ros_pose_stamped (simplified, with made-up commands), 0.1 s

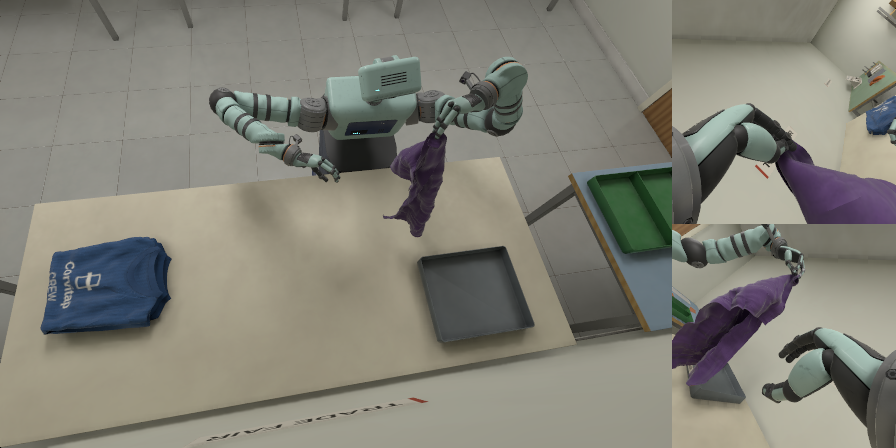R 463 -205 336, 46 60 -65, 40 51 76, 44, tips 13 13 104, 18 68 105, 3 72 105. L 507 29 582, 35 -57 -75, -39 64 -67, 0, tips 10 -46 99, 17 -36 101, 0 -49 105. Base. Camera 980 -313 1202, -39 11 -92, 13 99 6
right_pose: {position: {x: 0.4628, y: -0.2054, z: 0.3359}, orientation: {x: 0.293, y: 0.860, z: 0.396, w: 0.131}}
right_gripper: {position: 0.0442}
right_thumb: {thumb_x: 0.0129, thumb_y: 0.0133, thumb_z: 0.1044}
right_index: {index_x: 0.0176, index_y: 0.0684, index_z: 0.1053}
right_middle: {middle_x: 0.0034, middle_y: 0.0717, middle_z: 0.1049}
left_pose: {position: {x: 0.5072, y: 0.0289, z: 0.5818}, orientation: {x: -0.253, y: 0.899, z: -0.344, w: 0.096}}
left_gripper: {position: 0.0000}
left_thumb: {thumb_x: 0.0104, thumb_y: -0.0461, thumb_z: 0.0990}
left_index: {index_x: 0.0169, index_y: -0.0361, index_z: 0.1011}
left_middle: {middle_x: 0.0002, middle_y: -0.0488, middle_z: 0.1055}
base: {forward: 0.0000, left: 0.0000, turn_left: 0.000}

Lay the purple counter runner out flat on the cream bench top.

right_pose: {position: {x: 0.4630, y: -0.2057, z: 0.3363}, orientation: {x: 0.286, y: 0.861, z: 0.399, w: 0.133}}
right_gripper: {position: 0.0529}
right_thumb: {thumb_x: 0.0128, thumb_y: 0.0064, thumb_z: 0.1047}
right_index: {index_x: 0.0176, index_y: 0.0719, index_z: 0.1057}
right_middle: {middle_x: 0.0034, middle_y: 0.0729, middle_z: 0.1053}
left_pose: {position: {x: 0.5073, y: 0.0290, z: 0.5818}, orientation: {x: -0.253, y: 0.899, z: -0.344, w: 0.096}}
left_thumb: {thumb_x: 0.0168, thumb_y: -0.0648, thumb_z: 0.0867}
left_index: {index_x: 0.0158, index_y: -0.0244, index_z: 0.0936}
left_middle: {middle_x: 0.0045, middle_y: -0.0357, middle_z: 0.0994}
base: {forward: -0.0001, left: 0.0000, turn_left: 0.000}
